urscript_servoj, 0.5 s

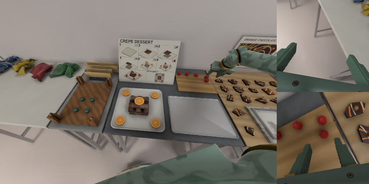R joints 87 75 -100 69 -116 59 19, 503 -649 105, 35 -25 -90, -57 -82 0, 47. L joints 118 129 -74 127 101 -101 -119, 240 641 372, 58 50 -65, 65 -76 -1, 102. Torso joints 377. Base. Head -15 50. Camera 127 -20 549, 62 -17 -77, -26 -97 0
servoj([1.5212, 1.3120, -1.7467, 1.2012, -2.0329, 1.0333, 0.3355]) # right
rq_move(147) # right
servoj([2.0576, 2.2548, -1.2954, 2.2084, 1.7641, -1.7545, -2.0713]) # left
rq_move(18) # left
set_torso([0.377])
set_base([0.000, 0.000, 0.0000])
set_head([-0.2620, 0.8729])

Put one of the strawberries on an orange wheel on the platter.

servoj([1.4506, 1.2260, -1.7358, 1.0465, -1.9462, 0.9608, 0.2917]) # right
set_base([0.000, 0.000, 0.0005])
